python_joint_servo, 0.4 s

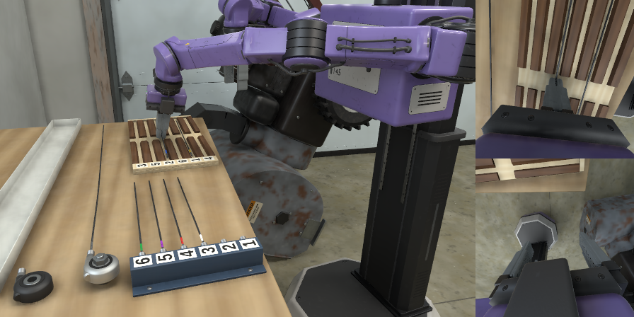R joints 164 83 31 141 67 115 -164, 326 -278 126, 0 0 -100, 0 -100 0, 94. L joints 95 -24 68 34 -45 -76 160, 567 -199 26, 15 -23 -96, -98 10 -17, 2. Torso joints 646. Camera 752 815 367, -34 -86 -38, -93 37 0
right.servo_j([2.860, 1.450, 0.544, 2.461, 1.177, 2.014, -2.862])
right.gripper.move(0.094)
left.servo_j([1.655, -0.412, 1.183, 0.600, -0.790, -1.331, 2.785])
left.gripper.move(0.002)
torso.move(0.646)

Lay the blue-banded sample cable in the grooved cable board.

left.servo_j([1.654, -0.414, 1.183, 0.596, -0.790, -1.332, 2.783])
left.gripper.move(0.012)
